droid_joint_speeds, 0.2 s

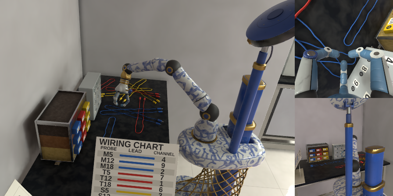R joints 40 46 2 67 29 72 -46, 580 -259 72, 27 42 -87, 96 -10 25, 25, tips 0 -21 133, 17 11 132, -18 10 133. Torso joints 468. Base. Camera 666 1195 990, -16 -85 -50, -99 15 7

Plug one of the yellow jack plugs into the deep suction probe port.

[0.00, 0.00, 0.00, 0.00, 0.00, 0.00, 0.00, 0.82, 0.000, 0.000, 0.000, 0.000, 0.000, 0.000, 0.000, 0.000, 0.000, 0.000, -0.037, -0.206, 0.01]
